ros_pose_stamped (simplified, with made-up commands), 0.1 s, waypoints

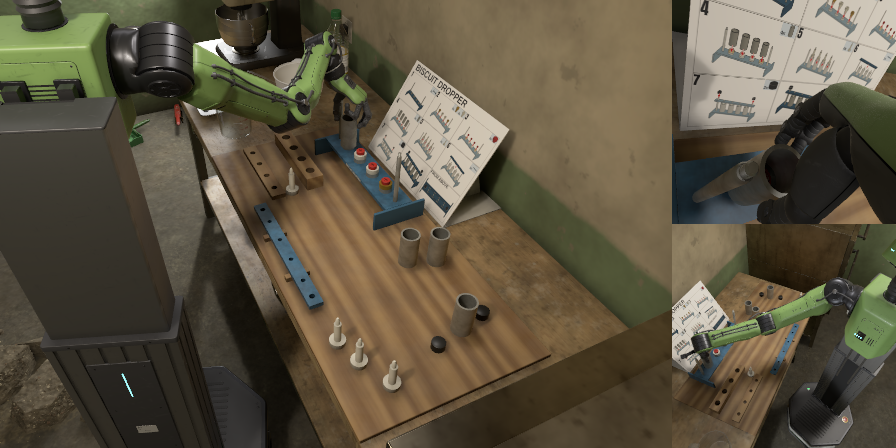R 493 -544 160, 1 14 -99, -35 -93 -13, 53, tips 15 13 124, 25 81 126, 6 81 125, -10 40 63. Base. Camera -852 -383 969, 74 -7 -66, -9 -100 0
pose: {position: {x: 0.4931, y: -0.5445, z: 0.1595}, orientation: {x: -0.982, y: 0.175, z: 0.009, w: 0.068}}
gripper: {position: 0.0528}
thumb: {thumb_x: 0.0149, thumb_y: 0.0134, thumb_z: 0.1245}
index: {index_x: 0.0245, index_y: 0.0813, index_z: 0.1256}
middle: {middle_x: 0.0063, middle_y: 0.0810, middle_z: 0.1247}
ring: {ring_x: -0.0098, ring_y: 0.0403, ring_z: 0.0627}
base: {forward: 0.0000, left: 0.0000, turn_left: 0.000}

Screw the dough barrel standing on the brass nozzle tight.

pose: {position: {x: 0.4941, y: -0.5448, z: 0.1595}, orientation: {x: -0.996, y: 0.043, z: 0.052, w: 0.059}}
gripper: {position: 0.0535}
thumb: {thumb_x: 0.0150, thumb_y: 0.0127, thumb_z: 0.1245}
index: {index_x: 0.0235, index_y: 0.0812, index_z: 0.1256}
middle: {middle_x: 0.0063, middle_y: 0.0804, middle_z: 0.1246}
ring: {ring_x: -0.0098, ring_y: 0.0404, ring_z: 0.0643}
base: {forward: 0.0000, left: 0.0000, turn_left: 0.001}
